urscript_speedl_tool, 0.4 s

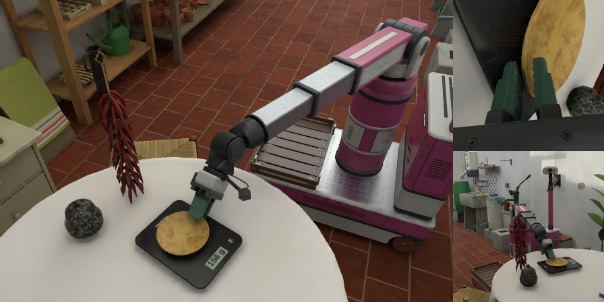R -65 730 576, -41 64 -65, -34 -77 -54, 14. Camera 1533, 1 67 74, 100 -1 0

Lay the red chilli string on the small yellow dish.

speedl(in_tool([-0.011, 0.008, -0.099, -0.05, 0.05, 0.17]), a=5)
rq_move(218)
